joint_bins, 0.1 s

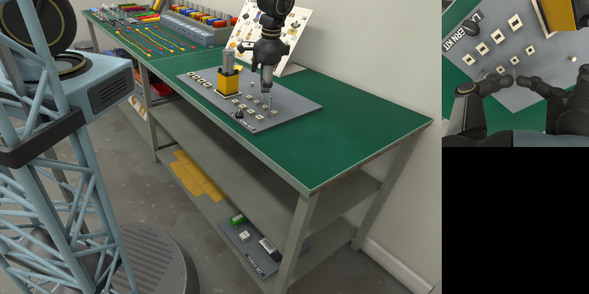R joints 37 38 1 113 6 27 -60, 562 -351 881, 6 2 -100, 95 32 7, 3, tips 0 -15 157, 30 123 159, 0 11 159, -30 123 158. Torso joints 536. Camera -335 -523 1288, 75 27 -60, 36 -93 2

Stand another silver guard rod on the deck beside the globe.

128 126 128 128 128 130 128 0 128 128 128 128 126 129 128 129 129 128 126 129 128
